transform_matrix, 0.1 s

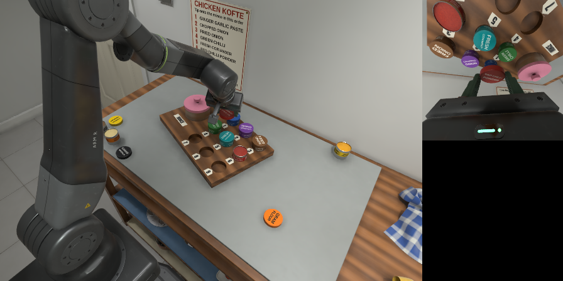R 642 11 157, 47 19 -87, -37 93 0, 55. Base. Camera 81 -370 701, 55 44 -71, 63 -78 0
matrix: -0.804 -0.370 0.465 0.642 -0.321 0.929 0.186 0.011 -0.501 0.000 -0.866 0.157; gripper: 0.055
base: 0.000 0.000 0.000

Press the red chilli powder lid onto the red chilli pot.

matrix: -0.810 -0.354 0.467 0.617 -0.306 0.935 0.178 -0.038 -0.500 0.001 -0.866 0.154; gripper: 0.043
